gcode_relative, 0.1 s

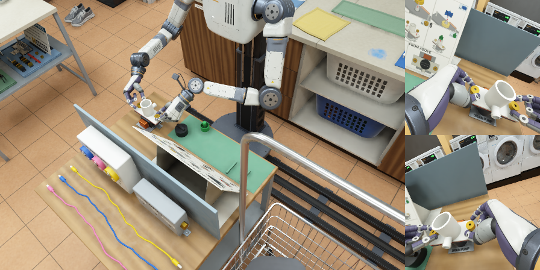R 561 -176 78, 27 78 -57, 95 -32 0, 18, tips 15 24 124, 15 70 125, 6 44 74, -10 41 66, -22 39 59. L 559 -47 78, 43 -69 -58, -85 -53 0, 8, tips 16 -30 124, 15 -62 125, 6 -45 62, -10 -42 56, -22 -41 51. Base. Camera 1074 786 1146, -41 -45 -79, -65 75 -8

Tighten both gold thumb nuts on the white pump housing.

T1 G91 G1 X0.0 Y0.0 Z0.0 A0.0 B0.0 C0.0 S17.8
T2 G91 G1 X0.0 Y0.7 Z-0.2 A0.0 B0.0 C0.0 S0.0
